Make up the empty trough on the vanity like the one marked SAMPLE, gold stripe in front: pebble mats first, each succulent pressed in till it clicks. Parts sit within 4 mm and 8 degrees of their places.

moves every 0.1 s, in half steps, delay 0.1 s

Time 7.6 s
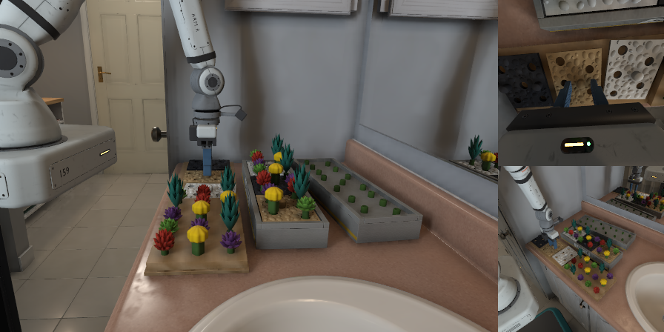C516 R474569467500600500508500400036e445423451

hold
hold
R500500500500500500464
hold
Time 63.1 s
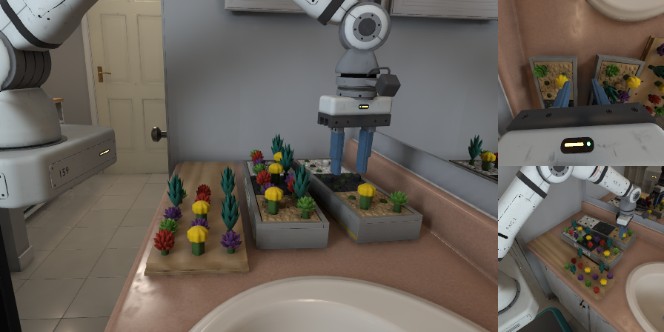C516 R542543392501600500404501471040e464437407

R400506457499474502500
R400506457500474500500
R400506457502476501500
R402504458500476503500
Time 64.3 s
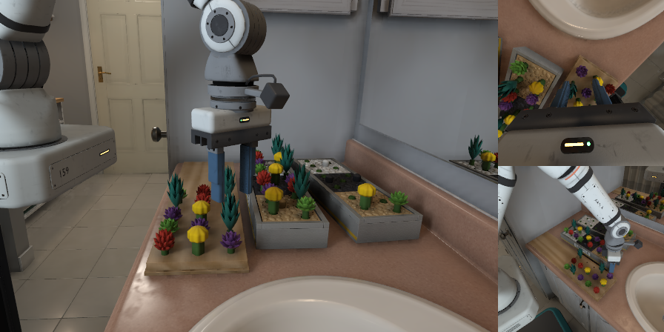C516 R494546370500600500426500433044e438416396

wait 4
R501500498
hold
hold
hold
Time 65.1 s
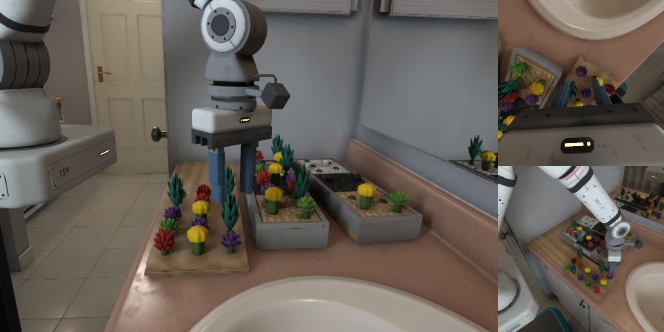C516 R494546370500600500426500433044e438416395

R498538499
R497576498
R497588498
R498572499
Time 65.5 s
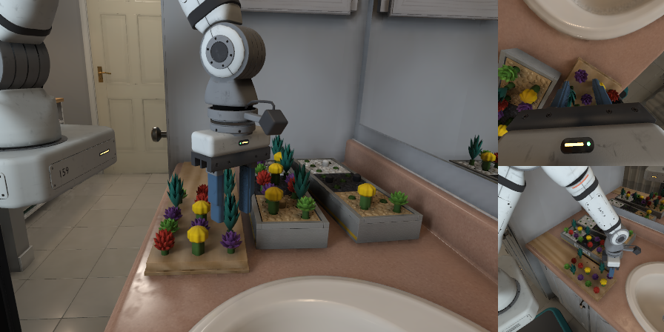C516 R494556369500600500426500433044e443420393

R499548502
R500528500
R500512500
hold
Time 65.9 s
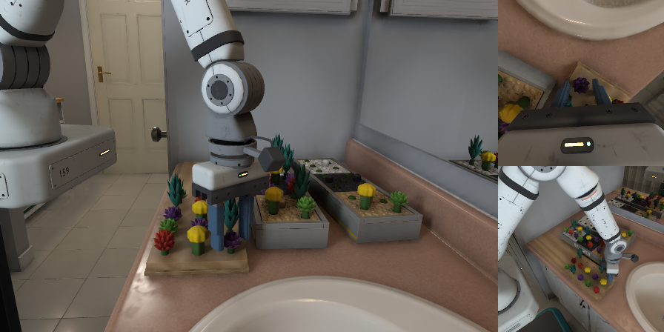C516 R494565370500600500426500433044e450427390

hold
R500498500500500500460
R500498500500500500460
R500500500500500500460
R500500500
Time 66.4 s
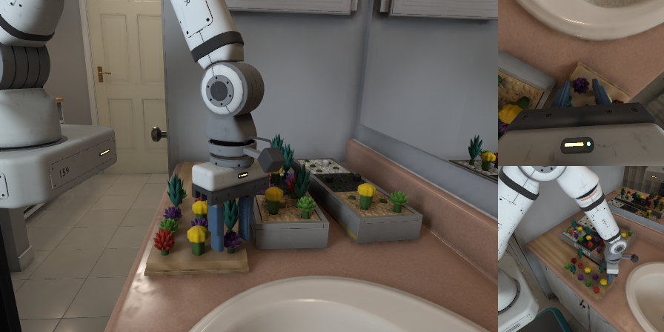C516 R494565370500600500426500433035e449427390

R500500500500500500465
hold
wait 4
R500472500
R500440500
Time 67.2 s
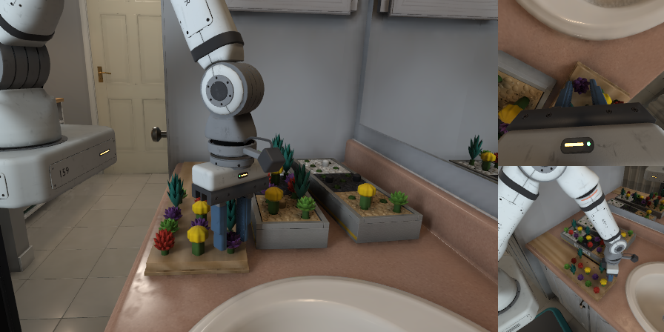C516 R494565370500600500426500433033e449427390

R499412502
R502400504
R513398509500504500500
R529404518502508501500
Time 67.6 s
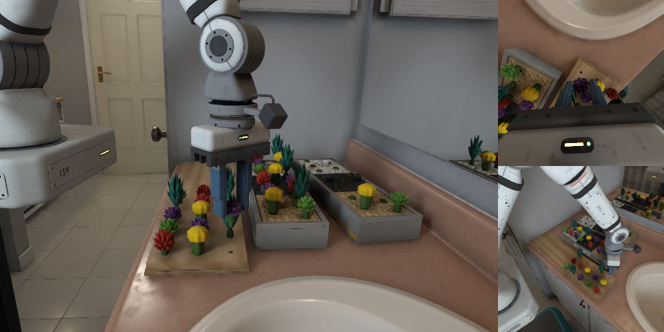C516 R494549370500600500426500433033e440418395

R552422533502514501500
R570446546500518500500
R583470556500522500500
R588486559500522500500
